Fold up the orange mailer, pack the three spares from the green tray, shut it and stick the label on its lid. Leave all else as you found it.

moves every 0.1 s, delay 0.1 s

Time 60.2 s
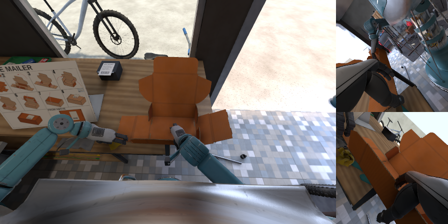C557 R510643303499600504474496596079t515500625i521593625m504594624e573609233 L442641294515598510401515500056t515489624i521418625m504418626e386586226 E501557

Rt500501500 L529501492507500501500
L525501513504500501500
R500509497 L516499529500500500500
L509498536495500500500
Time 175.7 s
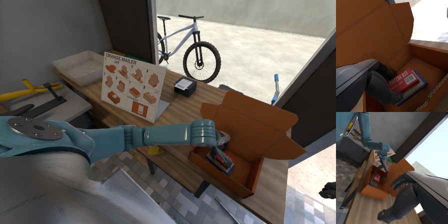C546 R599587258486596526455470584073t515503624i521591625m504591626e607576162 L552624311510599489427500432040t515482624i521427625m504426625e460598311 E538546

Lt500497500i500502500m500501500
Lt500501500i500499500m500499500
Lt500501500i500499500m500499500
Lt500502500i500498500m500498500
L500501500t500502500i500498500m500498500
Lt500505500i500493500m500494500
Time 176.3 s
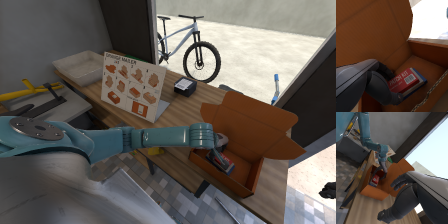C546 R599587258486596526455470584073t515503624i521591625m504591626e607576162 L552625311511599489427500432045t515484625i521424626m504424625e459598311 E538546

Lt500505500i500493500m500493500
Lm500492501
Lm500497501
hold
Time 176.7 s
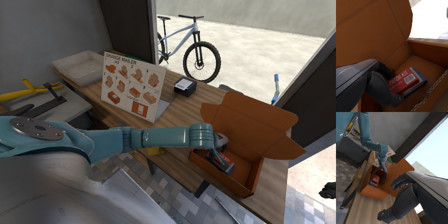C546 R599587258486596526455470584073t515503624i521591625m504591626e607576162 L552625311511599489427500432057t515489625i521418626m504416626e459598311 E538546

Lm500502500
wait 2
R500499500 L500499500
R500494500e500493499 L500493500t500499500e501499492
R500486499e500483498 L500485500e502497481
R499478499e500476497 L500478500e503493475
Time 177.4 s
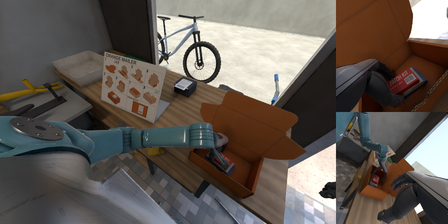C546 R599586259486596526455470584073t515503624i521591625m504591626e608574162 L552625312511599489427500432056t515489625i521418626m504418626e460599308 E538546

R499476500e500474498 L499477500e503490475
R500479501e500476499 L500480500e503488476
R501486500e498481499 L500486500e503490477
R501494500e499490499 L500494500e503498481
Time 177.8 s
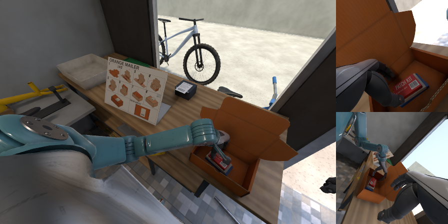C546 R601586261486596526455470584073t515503624i521591625m504591626e610573165 L554625314511599489427500432056t515489625i521418626m504418626e463604300 E538546

Re500497499 Le503503489
hold
hold
hold
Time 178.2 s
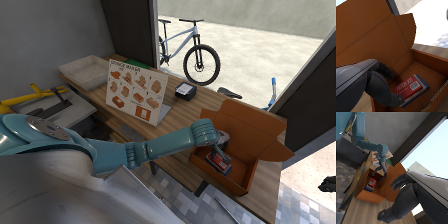C546 R601587262486596526455471584073t515503624i521591625m504591626e610574165 L554626315511599489427500432056t515489625i521418626m504418626e464606297 E538546

hold
E492501
E468505
E436510
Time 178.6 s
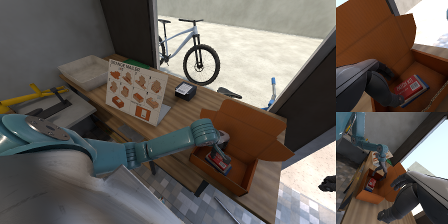C546 R600587264485596526454470584073t515503624i521591625m504591626e611573167 L553625316511599489428500430056t515489625i521418626m504418626e463606297 E537546

E406515
E389517
E392517
E414513
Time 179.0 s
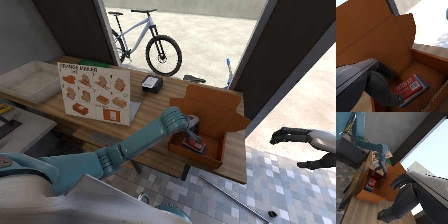C550 R580586300477596518425470559073t515503624i521591625m504591626e627572215 L515624330514599494461500408056t515489625i521418626m504418626e440605277 E514550

E448508
hold
hold
hold
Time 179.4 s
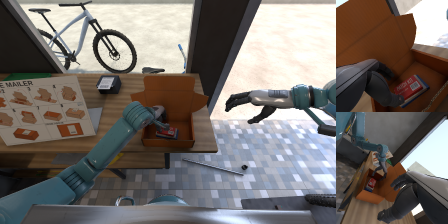C552 R561585317473596512413470540073t515503624i521591625m504591626e627572245 L492623331515599498483500401056t515489625i521418626m504418626e430604262 E500552

hold
hold
hold
R494501508500493498500t500503500i500495501m500497500 L495484496501509502500t500497500i500503500m500504500
R488502516501485496500t500509500i500489501m500491500 L489469492502518504500t500498500i500501500m500501500
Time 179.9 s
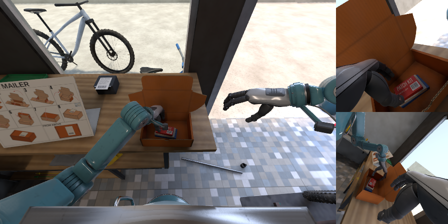C552 R560585319473596511411471536072t515503624i521590625m504590626e626572249 L491621330514599498479501402055t515488625i521418626m504418626e429604263 E500552

R484501521501481495500t500512500i500487500m500488499 L485471492502523505500t500494499i500504499m500503499
R484501520501481494500t500502500i500499500m500499499 L484482493502526506500t500497500i500503500m500502500
R485501519501482494500t500512499i500494499m500497499 L484487495503527505500t500497500m500503500
R485502519501482495500t500503500i500497500m500496500 L484488497503528504500t499500500
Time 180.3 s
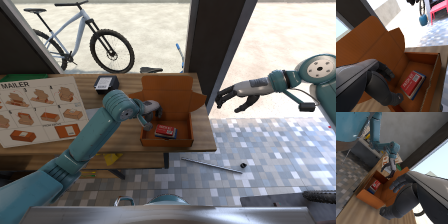C552 R554586327479598506403478510055t515512624i521581626m504583625e617574268 L484612327505600498446502416047t515484624i521422625m504422626e418598268 E500552

R485502519501482495500t500504500i500496500m500495500 L485488501502528504500m500501500
R485501519501482494500t500503500i500497500m500499500 L486488506501527503500
R485501519501482494500t501513498i500492499m500497500 L487488509501527502500
R485502519502482495500t500499500i500501500m500499500 L487487512500528501500
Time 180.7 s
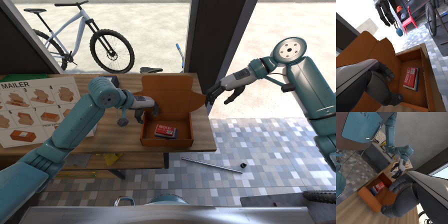C552 R547587334485599502402486483041t515520624i521575625m504579625e605571283 L478607329500600500417500444047t515484624i521422626m504423625e410590273 E500552

R485502519502482495500 L488486515500528500500
R485502519501482495500 L488486516500528500500
R485502519501482495500e471477527 L488486516500528500500
R485502519501482494500t500499500e471473525 L488485516501528500500
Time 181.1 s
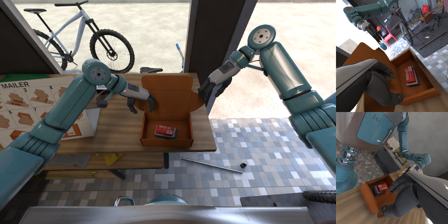C552 R541588342492600501410493457046t515516624i521578625m504577625e592564295 L472601335500600500402500482047t515484624i521422626m504423625e409581282 E500552

R483505520501483494500e467471524 L488485516501528500500
R480511519502484495500e463476520 L489486516500528500500
R480523513501489497500e468490512 L488486517500528500500
R481531507e475504505 L489486516501528500500
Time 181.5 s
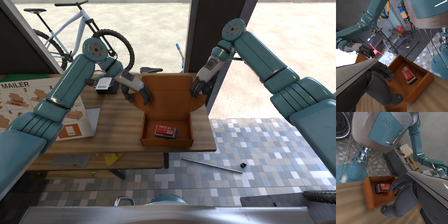C552 R533593349499600501421499438047t515516624i521578625m504577625e578555304 L467595342501600500403501523047t515484624i521422626m504423625e415571292 E500552

R489523503 L490487516501528501500e516463523
R496509501501500500500 L492492516501527501500e517459521
L501510514501520500500e523475516
L511527511501513500500e528492509
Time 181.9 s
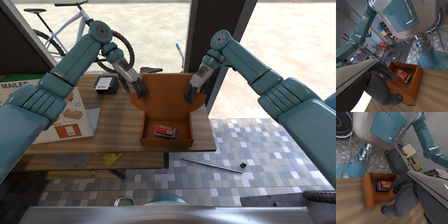C552 R530599350499600501422500437047t515516624i521578625m504577625e574556304 L465593349501600501418500557047t515484624i521422626m504423625e423557301 E500552

L510524506500507501500e520499505
Le509504501
L501515499498500499500t503487501
Lt505484501
